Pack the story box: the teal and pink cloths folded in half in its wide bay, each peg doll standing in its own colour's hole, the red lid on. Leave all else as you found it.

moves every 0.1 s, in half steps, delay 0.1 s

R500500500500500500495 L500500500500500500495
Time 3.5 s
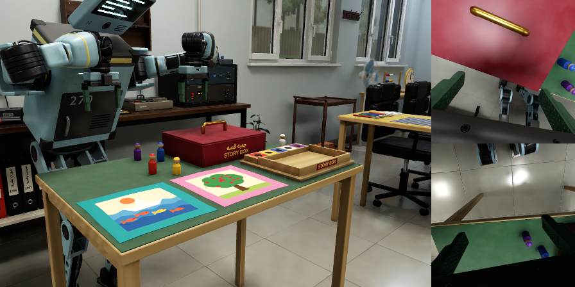C513 R401543557500600500567500575110e371502487 L480537581500600500433500425110e494495657

R509502488500492500500e491494496 L500502492500506500500
R522502470500480500494e478490488 L500506477500514500494
R533504453500470500500e469492484 L499508465500522500500
R539504446500464500495 L498508458500528500495
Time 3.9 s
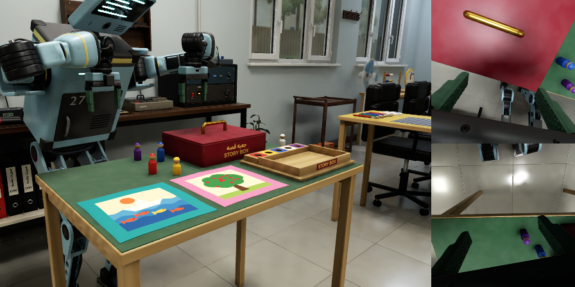C513 R403543554500600500561500579100e369501486 L480537579500600500430500429099e494495655

R541504442500460500500 L501510457500528500500
R541506442500460500494 L501510457500528500494
R541506442500460498500 L499510456500528500500
R541504442500460498495 L499510456500528500495
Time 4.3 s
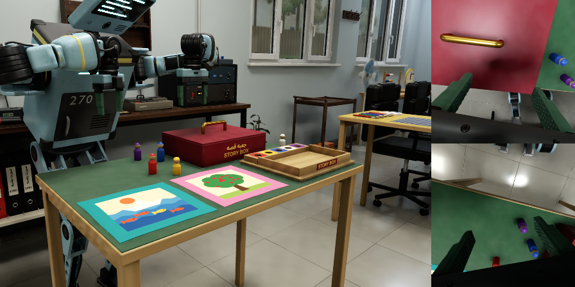C513 R413544540500600500534500594089e364504483 L480540569500600500415500447088e494496646

R541504442500460500500 L499510454498528500500
R543504443498462500494 L501508457498528500494
R543504443499462498500 L501510457500528500500
R541506442500460498494e498500500 L501510457500528500494
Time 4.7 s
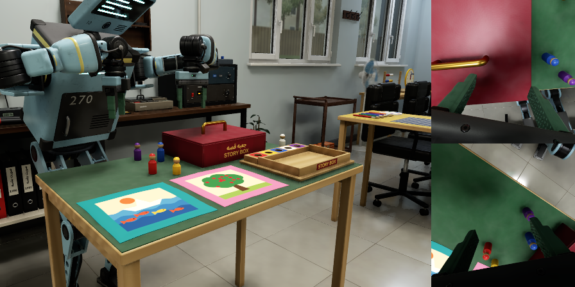C513 R422545528500600500505500600078e362507482 L480542560500600500406500466077e492497637

R539506442500460500500 L499510456500528500500
R541504442498460500495 L499508456500528500495
R543504445498460500500 L499510456500528500500
R541504442500460498494 L501510457498528500494
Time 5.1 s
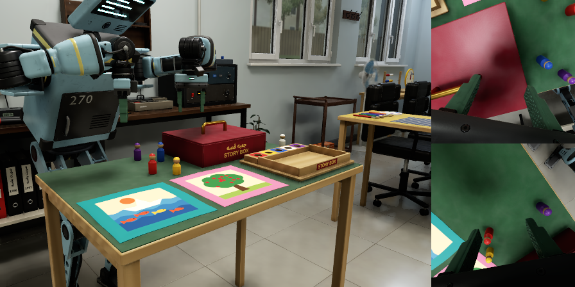C513 R429546517500600500480500598067e362507482 L480543551500600501401500484066e490498627

R541506442500460498500 L501510457498528500500e485500461
R541506442499462498494 L499508456498528500494e483496461
R543504443498462500500 L499508456500528500500
R543502443498460500495 L500510459500528500495
